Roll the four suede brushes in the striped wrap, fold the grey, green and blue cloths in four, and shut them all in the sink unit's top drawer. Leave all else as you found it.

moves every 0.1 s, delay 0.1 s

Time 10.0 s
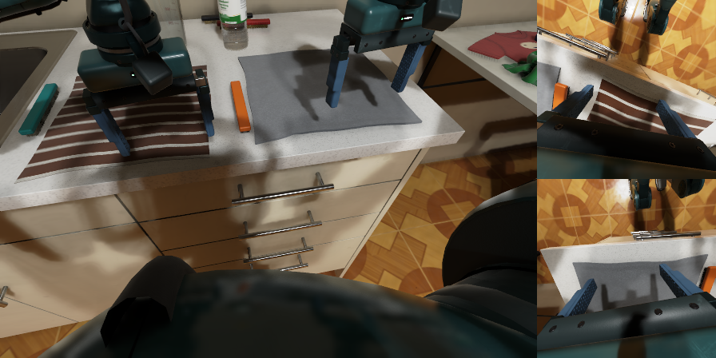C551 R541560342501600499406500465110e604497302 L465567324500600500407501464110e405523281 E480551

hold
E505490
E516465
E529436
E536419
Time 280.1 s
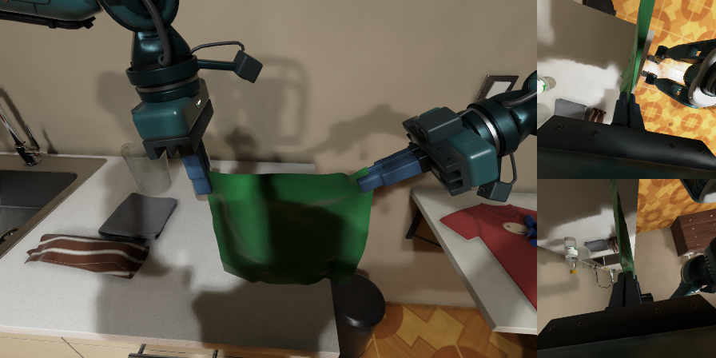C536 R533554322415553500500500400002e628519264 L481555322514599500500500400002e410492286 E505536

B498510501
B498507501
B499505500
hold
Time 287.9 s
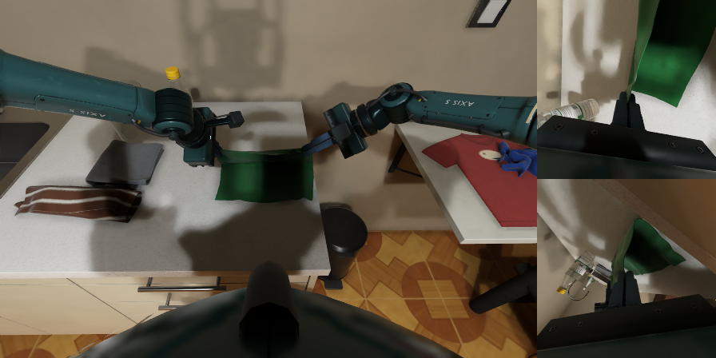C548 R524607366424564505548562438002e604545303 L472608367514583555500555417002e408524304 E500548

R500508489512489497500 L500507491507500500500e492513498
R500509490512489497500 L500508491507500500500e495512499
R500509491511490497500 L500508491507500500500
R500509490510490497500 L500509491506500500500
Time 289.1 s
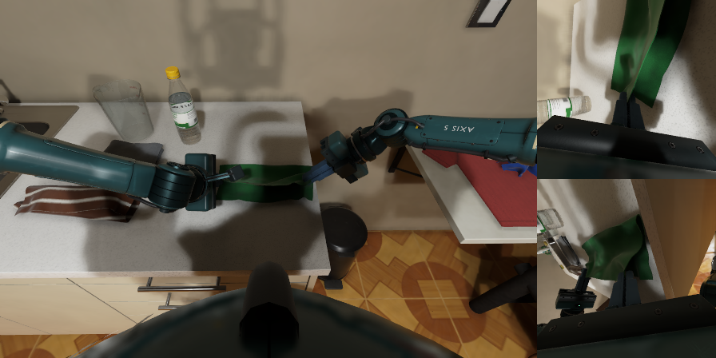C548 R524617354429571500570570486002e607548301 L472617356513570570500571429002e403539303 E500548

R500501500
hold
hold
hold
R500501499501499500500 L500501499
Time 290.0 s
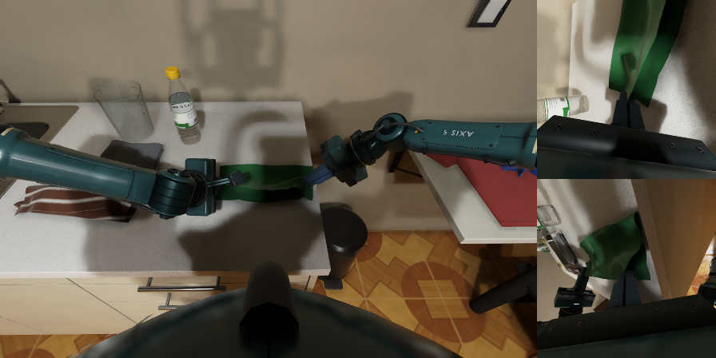C548 R524619352429570500570571489002e608550300 L472619354513570570500571430002e402541303 E500548

R500506496502498501500 L500506496
R500505497 L500505497e496510497
R500504497501499500500 L499504497e494513495
R500502498501499500500 L499502499e496507497
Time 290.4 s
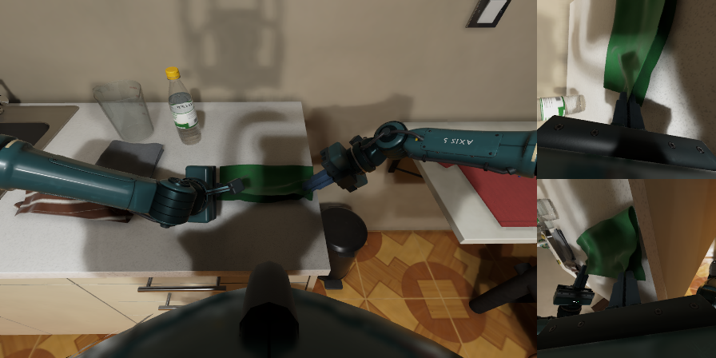C548 R524622351428569500569572493002e608551299 L471622353513569571500572430002e401545302 E500548

Le499503499
L501500500
hold
R500500500500500500514 L500500500501500499514
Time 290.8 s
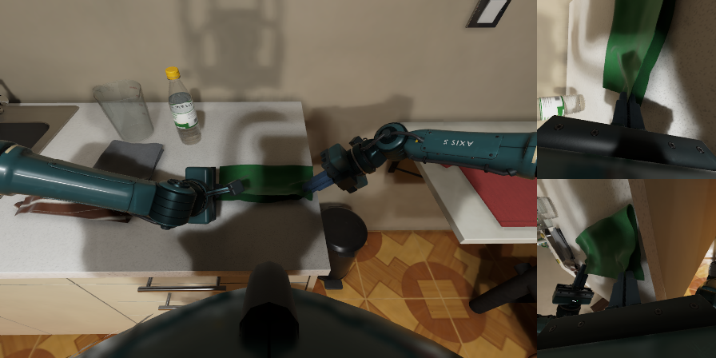C548 R524622351428569500569572493002e608551299 L472622353513569571500572430002e401546301 E500548

L500500500
L500500500500500500500
L500500500
hold
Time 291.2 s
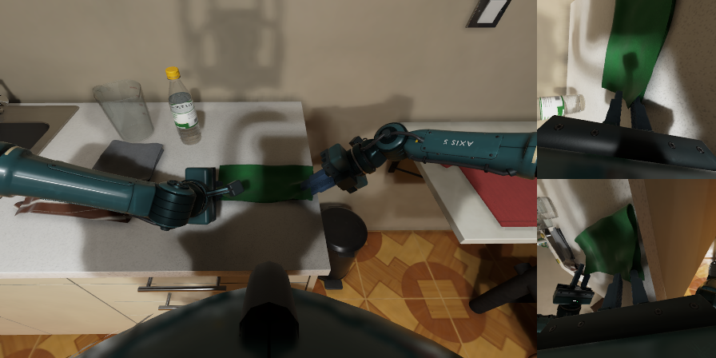C548 R524622351428569500569572493016e608551299 L472622353514569571500572431016e401546301 E500548

hold
R502499500 L500499497
R505497501 L499497495
R507495501500500500503 L499495494500500500503
R508494500 L499494492
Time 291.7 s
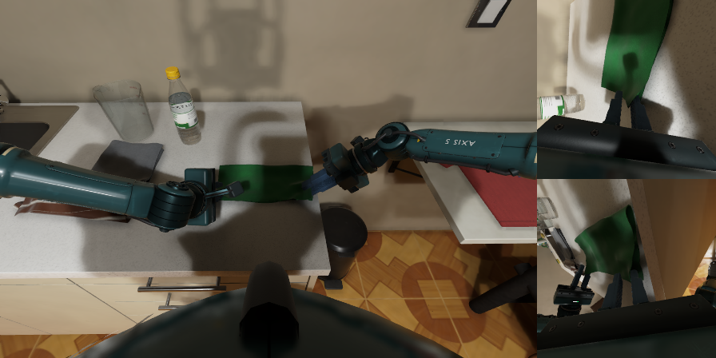C548 R526621351428569500569572493016e609551298 L471621351514569571500572431016e400546300 E500548

R509493499 L498493491
R509492499 L498492491500500500505e496492498
R508491499 L497491492
R507489499500500500504 L496489491500500500504
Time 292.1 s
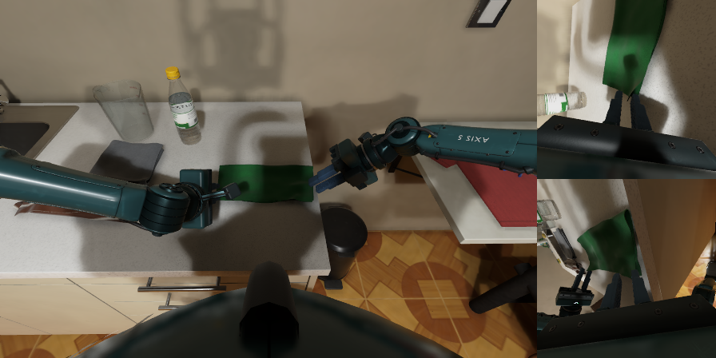C548 R530617351428569500569572493019e612549296 L470617347514569572500572431021e398543299 E500548

R508485498 L494484490
R508481495500500500503 L491478489
R507478494 L489474489
R507476493500500500503 L488472489500500500505
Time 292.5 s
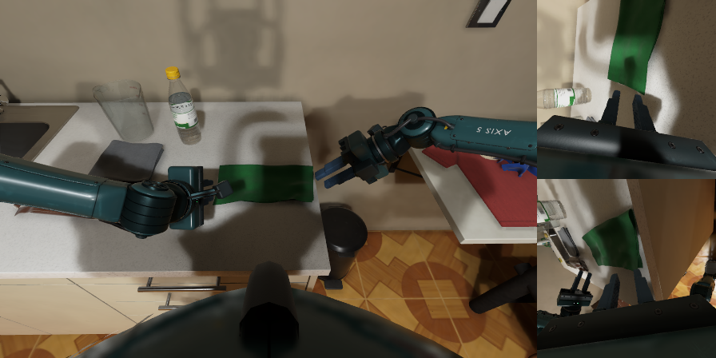C548 R533610349428570501569572493026e616545293 L467609343514569571500572431023e392539294 E500548

R507475494 L488472489e485481483
R506477493 L489473490
R505482495 L491478492
R503487496 L493484494
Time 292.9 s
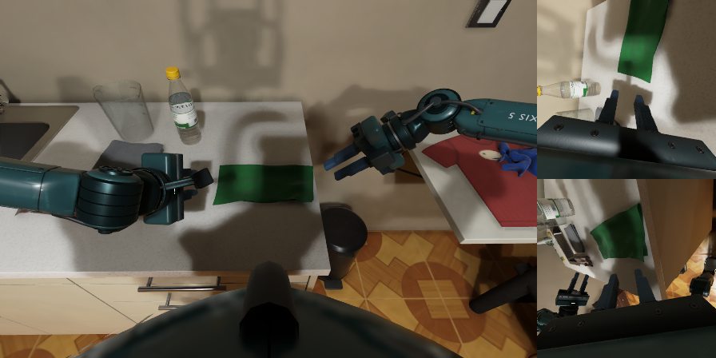C548 R536599346428570501569572493029e620540289 L462596338514568572500572431028e385532286 E500548

R501492498 L496492497
hold
hold
L500500501
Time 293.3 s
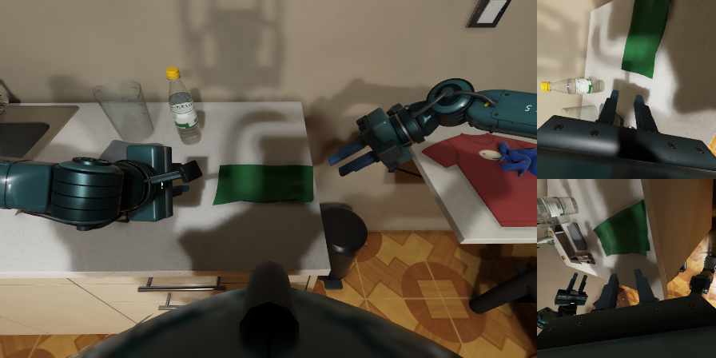C548 R537597346428570501569572493029e621539288 L461594337514568571500572431028e384531284 E500548

hold
B500499500
B501497500
B501494500
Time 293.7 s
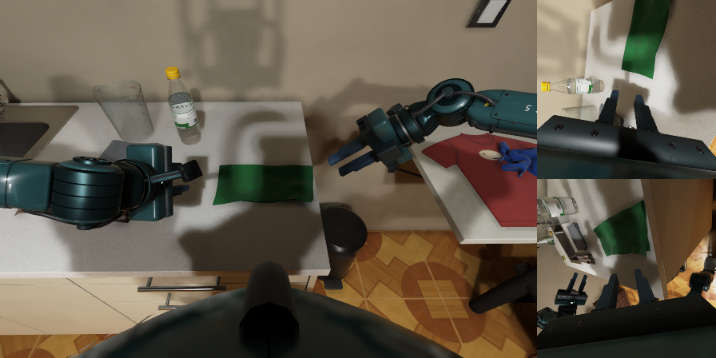C548 R537597346428570501569572493029e621539288 L461594337514568572500572431028e384531285 E500548

L500500500 B501492500
B501490500
B502488500
B502486500
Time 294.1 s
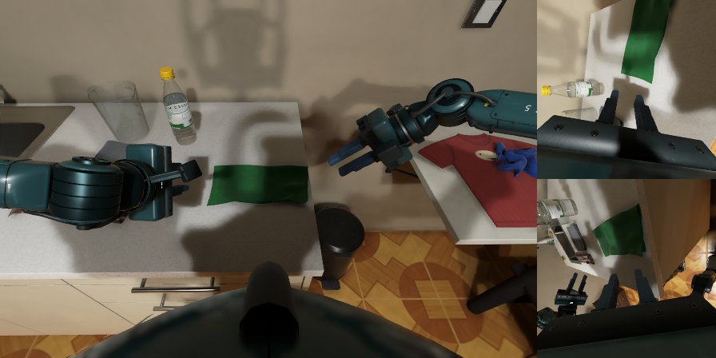C548 R537597346428570501569572493029e620539288 L461594337514568572500572431028e383531284 E500548

B503484500
B503482500
B503480500
B503478500
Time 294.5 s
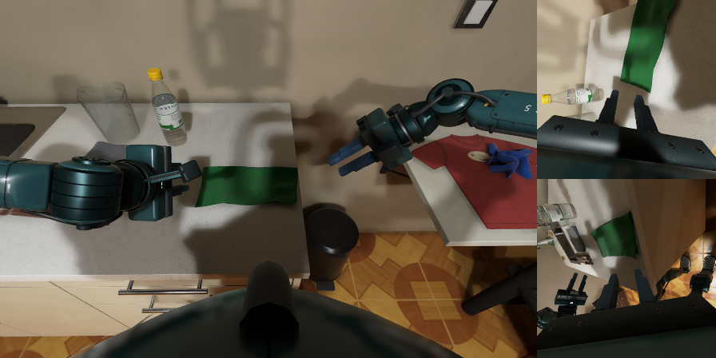C548 R537597346428570501569572493029e620539288 L461594337514568572500572431028e383531284 E500548

B504476500
B504475499
B504473499
B504471500
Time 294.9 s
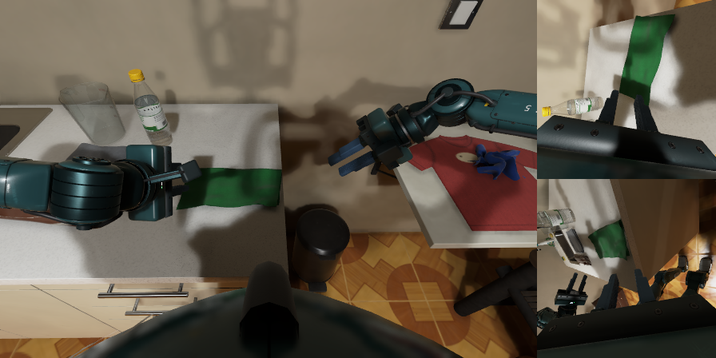C548 R537597346428570501569572493029e621539288 L461594337514568571500572431028e384531284 E500548

B505469500
B505468500
B505467500
B505467500
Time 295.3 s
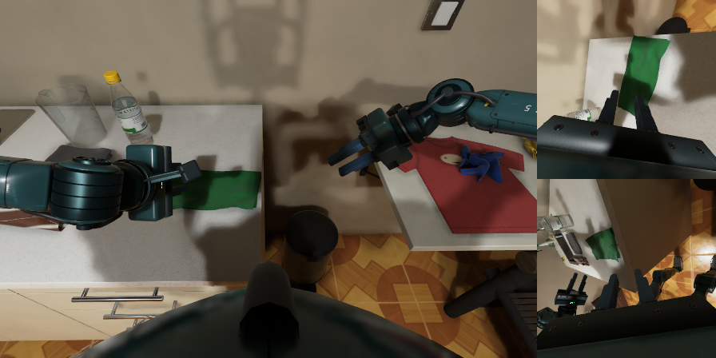C548 R537597346428570501569572493029e621539288 L461594337514568571500572431028e384531284 E500548

B506466500
B506464500
B506463500
B506462499
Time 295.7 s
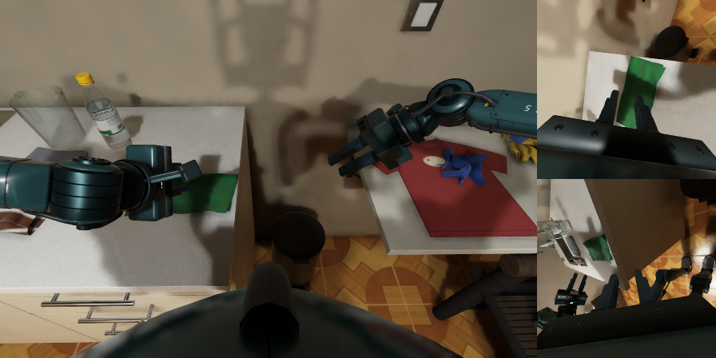C548 R537597346428570501569572493029e619539288 L461594337514568572500572431028e382531284 E500548

B506461499
B506461500
B506461500
R500500500 B506461500
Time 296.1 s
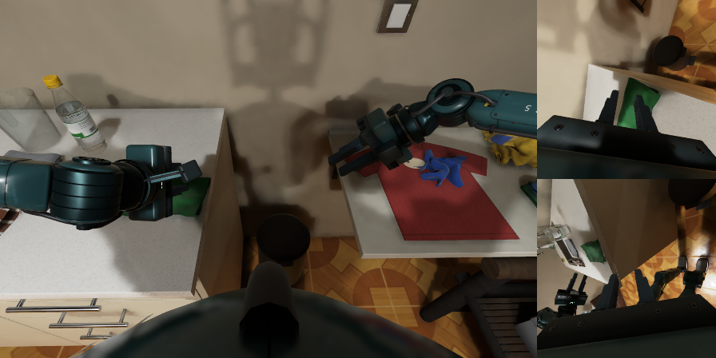C548 R537597346428570501569572493029e619539288 L461594337514568572500572431028e382531284 E500548

B506461500
B506460500
B506461500
B506462500
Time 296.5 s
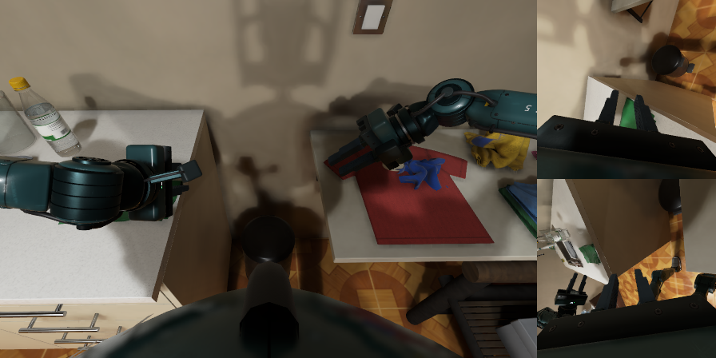C548 R536597346428570501569572493029e618539288 L461594337514568572500572431028e382531284 E500548

B506462500
B506461499
B506462499
B505464500
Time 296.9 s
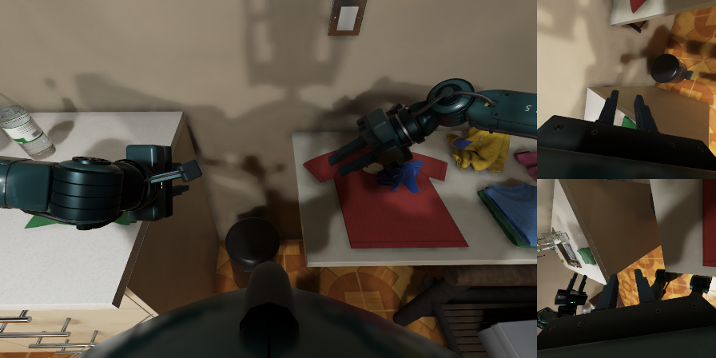C548 R536597346428570501569572493029e620539288 L461594337514568572500572431028e384531284 E500548

B505464500
B505465500
B506466500
B505468500
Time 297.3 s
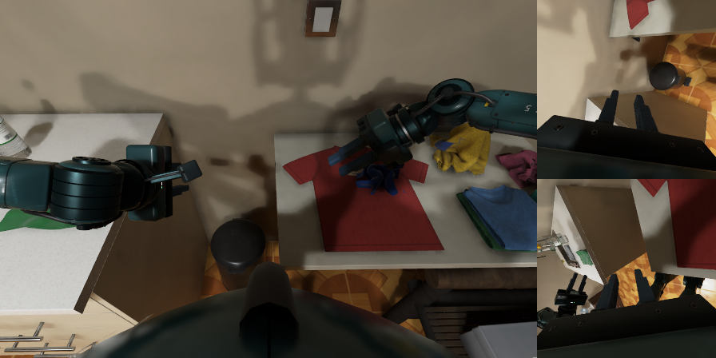C548 R537597346428570501569572493029e621539288 L461594337514568572500572431028e384531284 E500548

B505469500
B505470500
B504471500
B504474499
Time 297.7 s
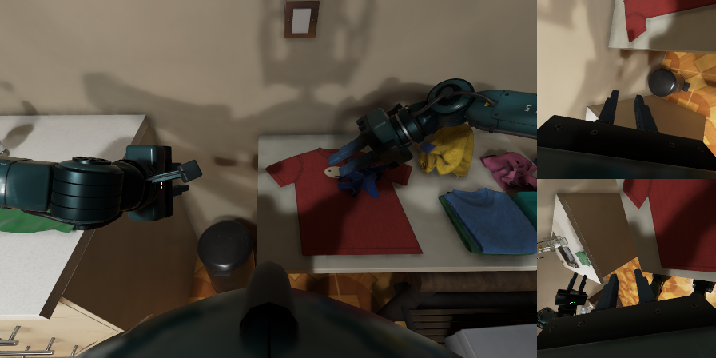C548 R536597346428570501569572493029e619539288 L461594337514569571500572431028e382531284 E500548

B504476499
B504477500
B503478500
B503480500
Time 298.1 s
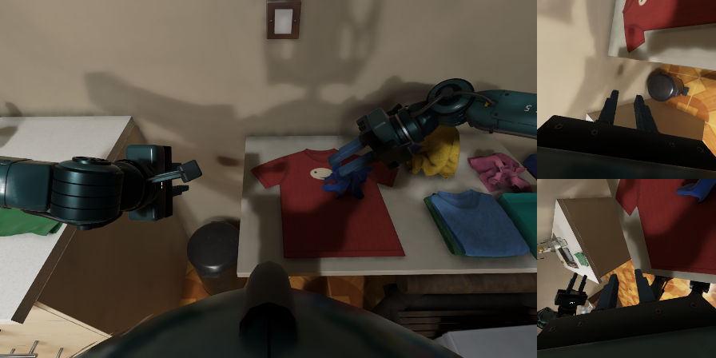C548 R537597346428570501569572493029e621539288 L461594337514568571500572431028e384531284 E500548

B503482500
B502484500
B502487500
B502489500
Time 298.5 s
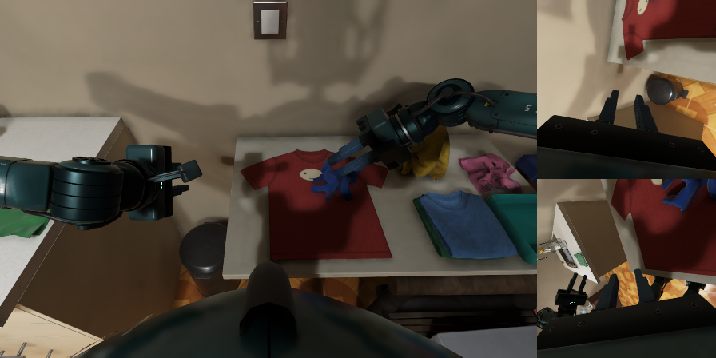C548 R537597346428570501569572493029e621539288 L461594337514568572500572431028e384531284 E500548

B502491500
B501493500
B500495500
hold
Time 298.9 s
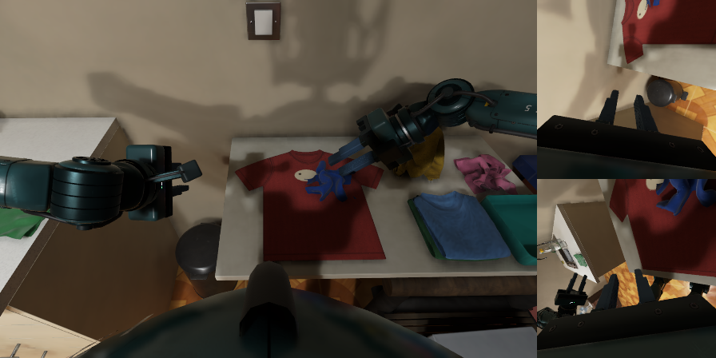C548 R537597346428570501569572493029e621539288 L461594337514568571500572431028e384531284 E500548

hold
hold
hold
hold
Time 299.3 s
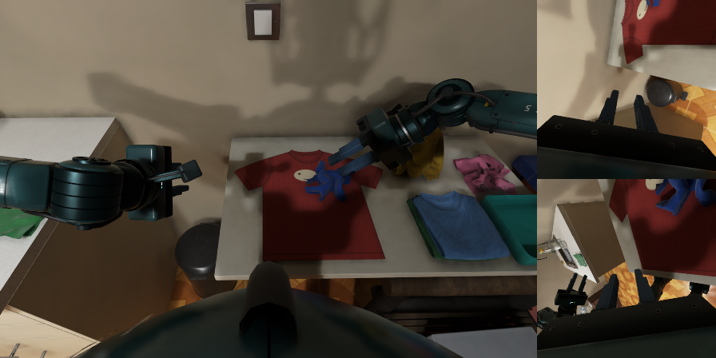C548 R537597346428570501569572493029e621539288 L461594337514568572500572431028e384531284 E500548

R502503503501500497503
R504507506502500494500
R505509508503501492500
R506511509504501490500
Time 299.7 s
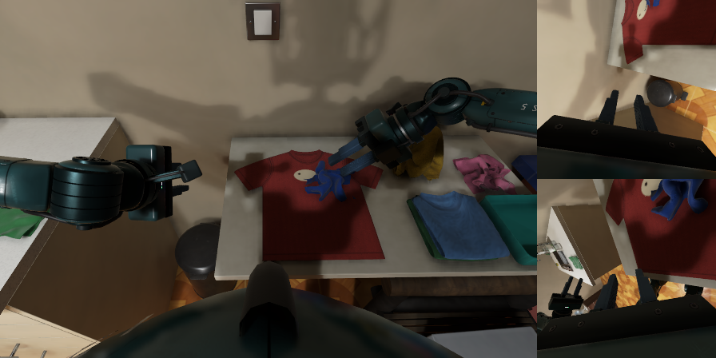C548 R538600348434575503575566495032e619538289 L461594337514568572500572431028e384531284 E500548

R507512511505501488500
R508513512505501487505
R508514513505501486500
R509515514506501485500
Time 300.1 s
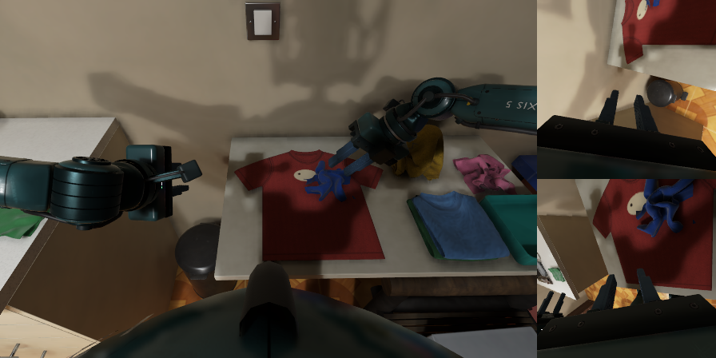C548 R542607354452587511588548499037e616534293 L461594337514568572500572431028e384531284 E500548

R510515514506501484500
R510515514506502485504
R510515515506502485500
R510514514506501485500
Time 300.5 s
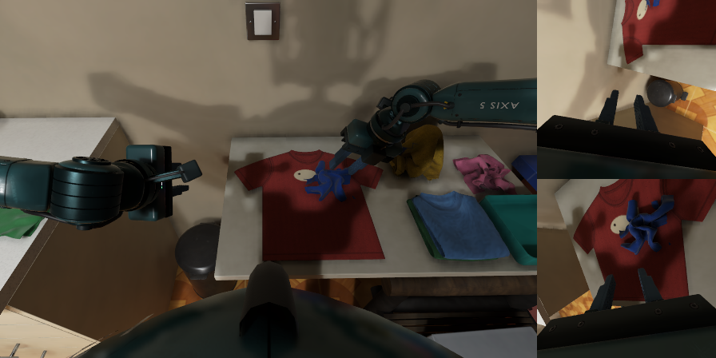C548 R546613360471594519596529500041e609530299 L461594337514568572500572431028e384531284 E500548

R509512513506501486500
R509511512505501487503e487502510
R508511511504501488500e488505509
R507510509504501490500e489505508
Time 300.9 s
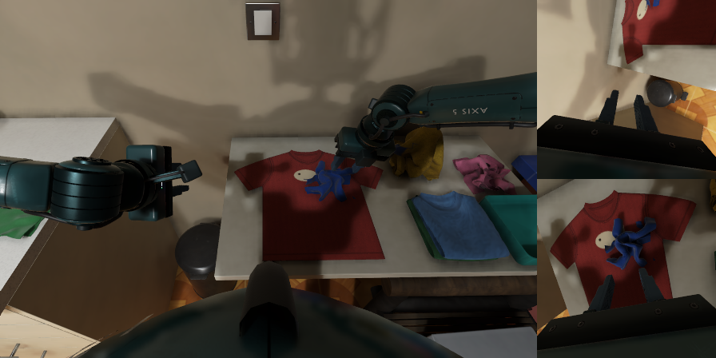C548 R550618366492596528600508500044e602530303 L461594337514568571500572431028e384531284 E500548

R505507507503501492500e491502506
R504505506502500494500e493503505
R503503503502500496500e497501502
hold
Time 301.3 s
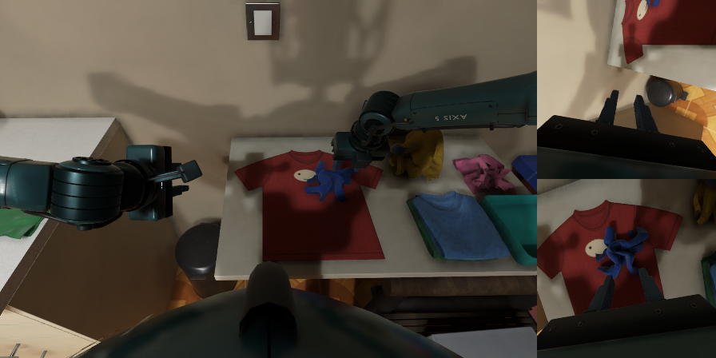C548 R552621368500595531600500500044e600531305 L461594337514568572500572431028e384531284 E500548

R499499500500500500500
hold
hold
R502507502
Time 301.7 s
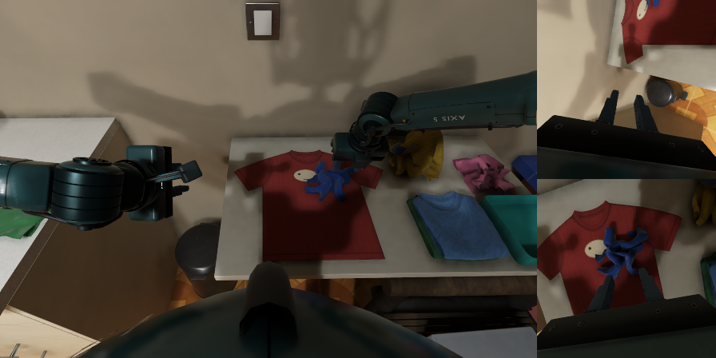C548 R551620368500595531600500500044e599531306 L461594337514568571500572431028e384531284 E500548

R503514503
R504519504e499515502
R505521505
R504521505
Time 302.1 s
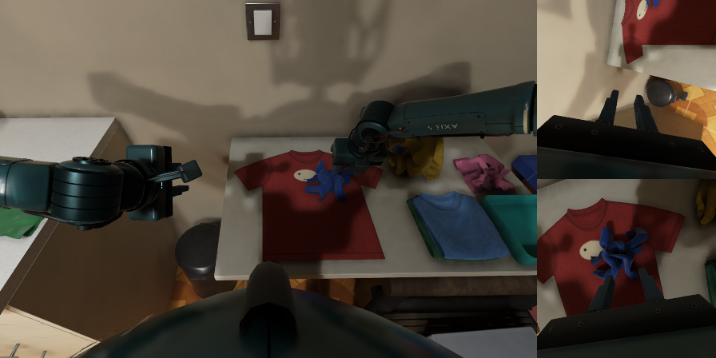C548 R553629370500595531600500500044e599537307 L461594337514568571500572431028e384531284 E500548

R503519506
R501517505
R500515505
R501514505
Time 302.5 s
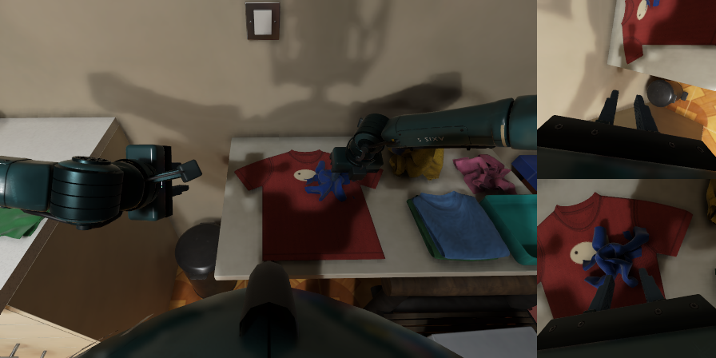C548 R554636372500595531600500500044e596542308 L461594337514568572500572431028e384531284 E500548

R500513505
R500513504
R500511504
R500510503
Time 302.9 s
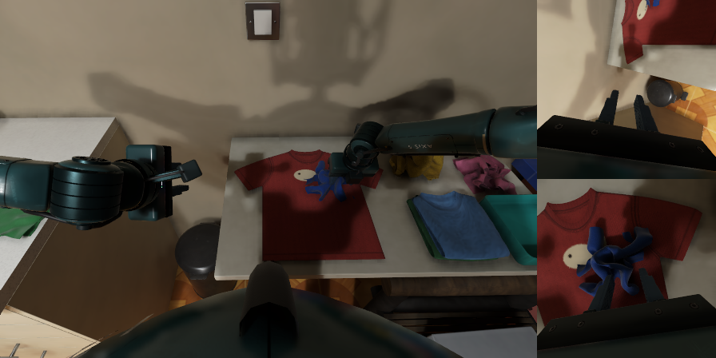C548 R554641374500595531600500500044e594546309 L461594337514568572500572431028e384531284 E500548

R500507502
R500504501
hold
hold
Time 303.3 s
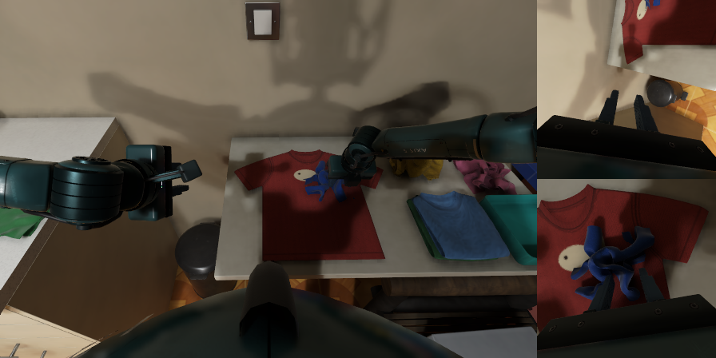C548 R554643375500595531600500500044e593548309 L461594337514568572500572431028e384531284 E500548

hold
R500500500500500500493
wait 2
R500500500500500500493
hold
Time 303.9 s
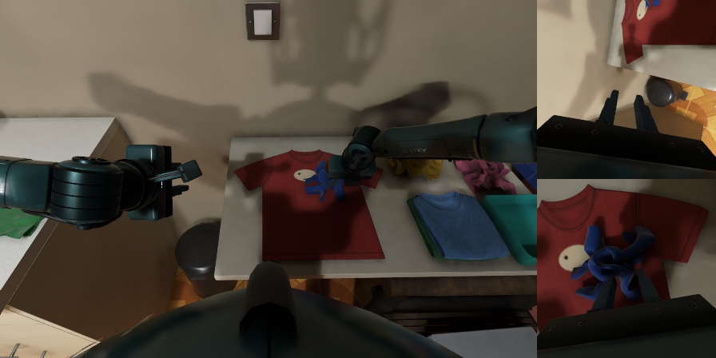C548 R554643375500595531600500500033e593548309 L461594337514568572500572431028e384531284 E500548

R500500500500500500493
hold
R500500500500500500493
hold
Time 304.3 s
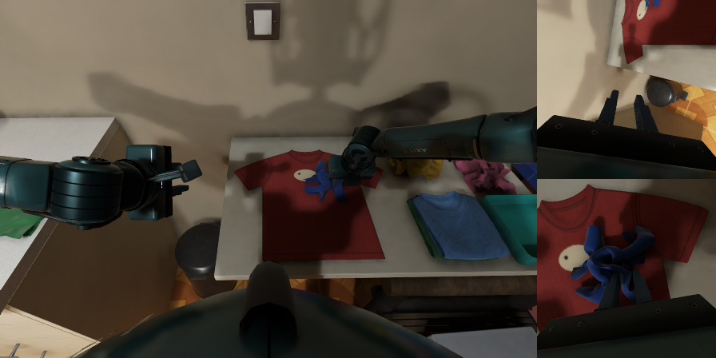C548 R554643375500595531600500500019e593548309 L461594337514568572500572431028e384531284 E500548

R500500500500500500494
hold
R500500500500500500497
hold
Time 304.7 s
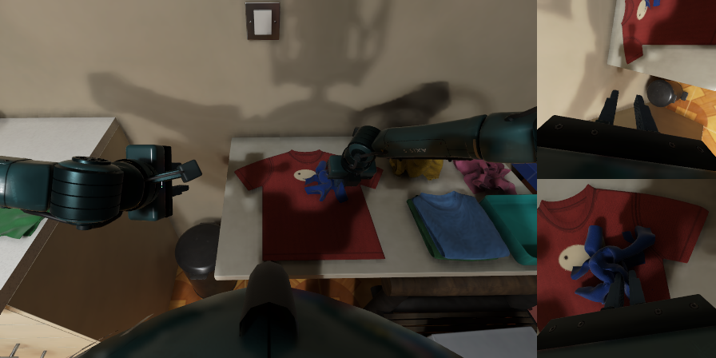C548 R554643375500595531600500500006e593548309 L461594337514568572500572431028e384531284 E500548

R500500500500500500497
hold
hold
hold
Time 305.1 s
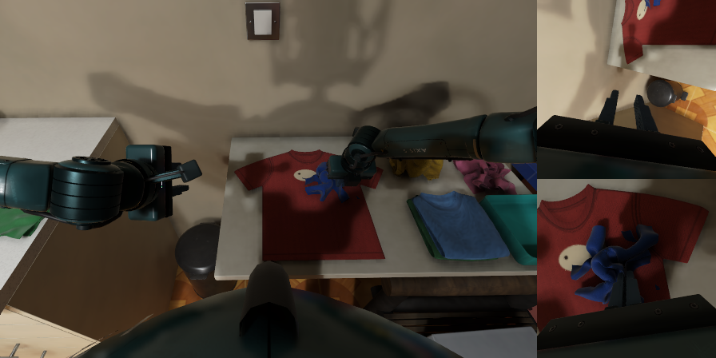C548 R554643375500595531600500500003e593548309 L461594337514568572500572431028e384531284 E500548

hold
R500494500500500500504 L501499499498501498503
R500489500 L501497497497502495500
R499485499 L501495496496503493500
R498482498 L502494496495504492504
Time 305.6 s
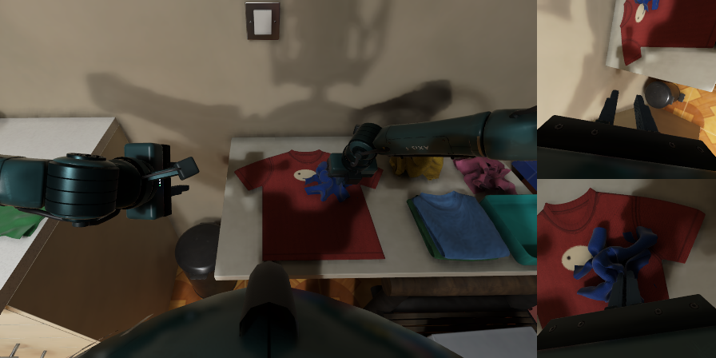C548 R554640374500595531600500500003e594545309 L461593336519570569502570428028e381531280 E500548

R498479499 L503493496495504491500
R499478499 L503494495494504490500
R498476499 L503493495493505489500
R497475498e503483498 L503493494493505488500
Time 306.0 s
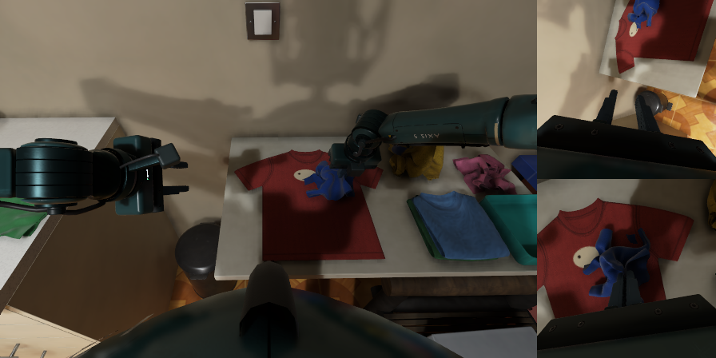C548 R553631374500595531600500500003e597539308 L463590334534572561507563422032e377531272 E500548

R497474498e502481498 L503493495493505488500
R498473498 L502494496493505489503
R497473497 L502494496493505489500
R496471497 L503494497493505489500
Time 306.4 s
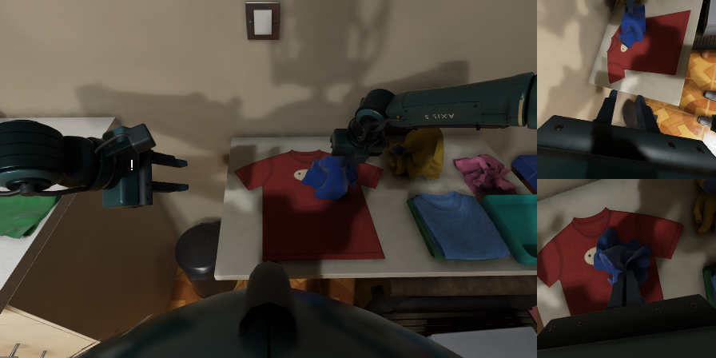C548 R552619373500595531600500500003e598532306 L464587332551570550512552416035e374531265 E500548

R494468495499501501500 L502495497493505488500
R493466493499502502500 L502495497493505488500
R492463490499503502500 L501495497492505488500
R491463489499504502500 L501495497492506488503
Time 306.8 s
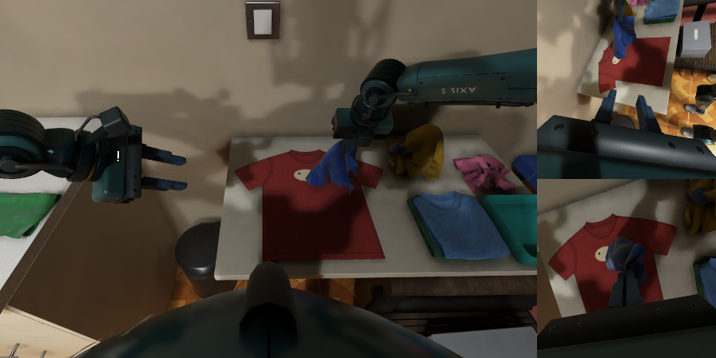C548 R549604370499595530600502498003e601524304 L465584331566564539514541410035e372533262 E500548

R489462488499504503500 L502494497493506487500
R488462487498504504500e502480493 L502495497493505487500
R488463486498504504500 L502495497494505489500
R488465486498504503500 L502496497494505490500
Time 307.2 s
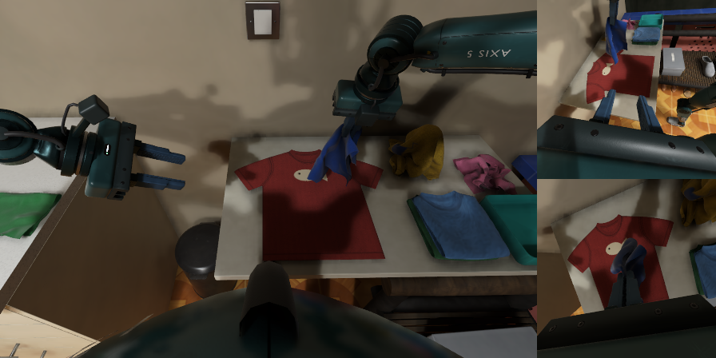C548 R545587365496596529599507492003e602516300 L465583330580554527513528405038e372537261 E500548

R487468487498505503500 L502497498495504491500
R485468486498505504500 L501497499495504491503
R484469484497505504500 L501498498495503492500
R482469482496505505500 L502498498495503492503
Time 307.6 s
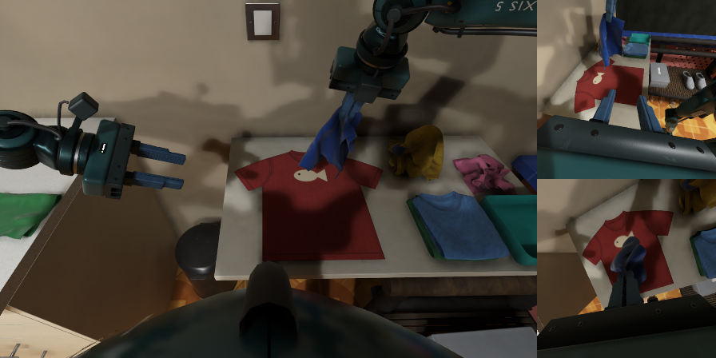C548 R538571357493596526598512483003e602510298 L466581329589543517510518402041e372539262 E500548

R480469481496505506500 L501498498496503492500
R480469480496506506500 L501499498496503493500
R479468479496507506500e493483494 L501499498496503493500
R478469479496507506500 L501498498496503493500
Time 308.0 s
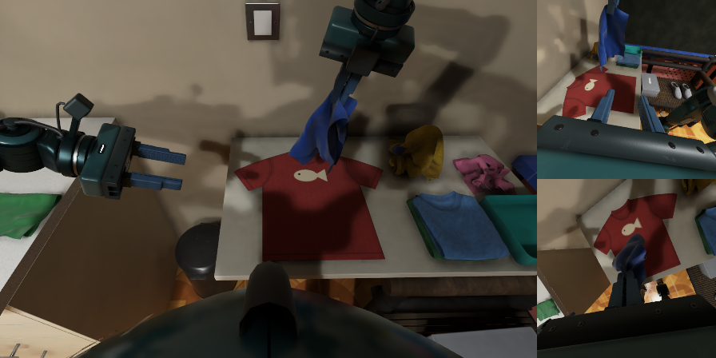C548 R529557348486597521594519473003e600504295 L466580328594533510507511401042e373541264 E500548

R478470479496506506500 L501498498496503494500
R479473480495506506500 L501499499496503494503
R481475481495506505500 L501499499497502495500
R481476482496506505500 L500498499497502495500
